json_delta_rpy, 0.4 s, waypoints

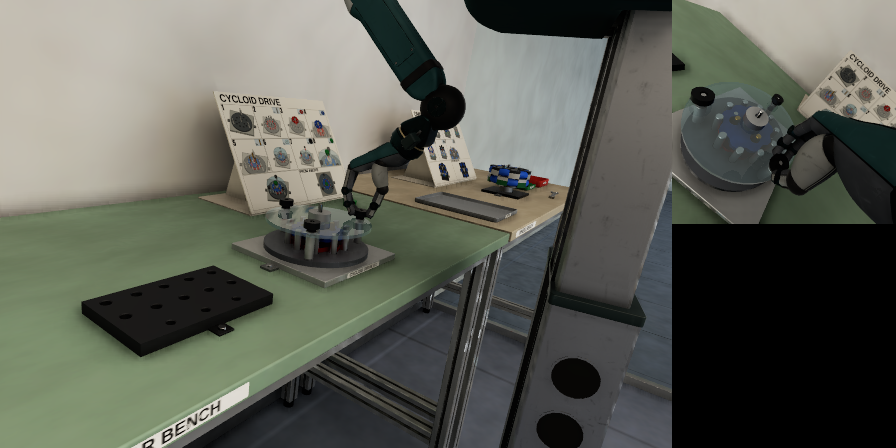R 299 0 88, 2 7 -100, 98 -17 1, 16, tips 9 30 123, 25 60 125, 5 63 125. Base. Camera 16 809 297, 36 -89 -27, -91 -41 12

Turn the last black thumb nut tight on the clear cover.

{"arm": {"position": {"x": -0.4, "y": -3.7, "z": 0.0}, "rotation": {"roll": 12.2, "pitch": -2.1, "yaw": -18.3}, "grip": 0.02, "thumb": {"thumb_x": 13.1, "thumb_y": 27.0, "thumb_z": -10.0}, "index": {"index_x": -3.5, "index_y": -12.9, "index_z": -4.9}, "middle": {"middle_x": -0.1, "middle_y": -15.6, "middle_z": -7.0}}, "base": {"forward": -0.1, "left": 0.0, "turn_left": 0.0}}
